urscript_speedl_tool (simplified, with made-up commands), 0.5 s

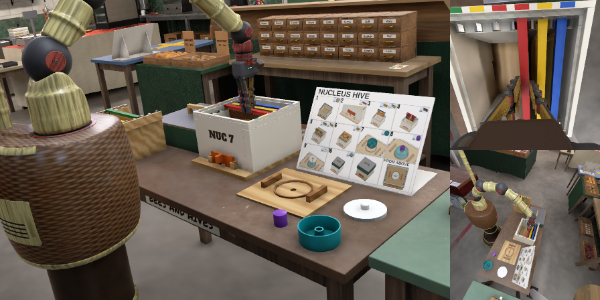R 36 475 1733, 0 100 -1, 73 0 68, 18. Base. Camera 676, -4 35 94, 99 12 0

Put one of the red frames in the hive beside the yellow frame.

speedl(in_tool([0.001, 0.000, 0.010, 0.01, 0.01, 0.01]), a=5)
rq_move(200)
set_base([0.000, 0.000, 0.000])
